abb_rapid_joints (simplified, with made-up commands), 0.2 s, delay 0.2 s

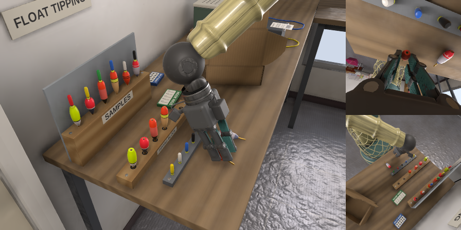R joints 131 24 33 99 -31 -73 41, 670 -150 857, -43 5 -90, -12 -99 0, 21. Torso joints 487. Camera 603 321 1333, 29 -73 -62, -94 -35 -3
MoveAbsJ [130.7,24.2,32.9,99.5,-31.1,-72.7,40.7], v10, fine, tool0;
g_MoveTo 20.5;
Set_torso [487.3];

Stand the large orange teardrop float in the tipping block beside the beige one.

MoveAbsJ [137.2,25.6,29.8,104.1,-41.2,-60.4,44.3], v150, fine, tool0;
g_MoveTo 14.9;
